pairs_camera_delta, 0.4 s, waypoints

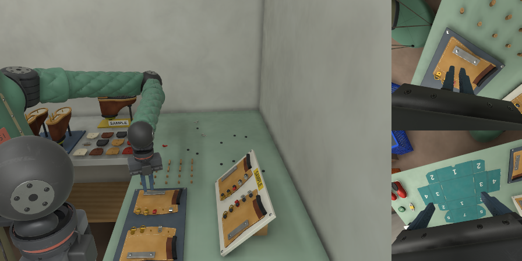R -166 237 413, 4 90 43, 1 -43 90, 110. L -168 200 1086, 5 90 43, 96 -17 24, 13. Base. Camera 707, -4 -90 -43

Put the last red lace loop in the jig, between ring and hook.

R: position x=+0 y=+0 z=+0 rotation rx=-0.1 ry=+0.0 rz=+0.0 | L: position x=+0 y=-52 z=+108 rotation rx=-1.4 ry=-26.2 rz=-12.4 | base forward=+0 left=+0 turn_left=+0.0
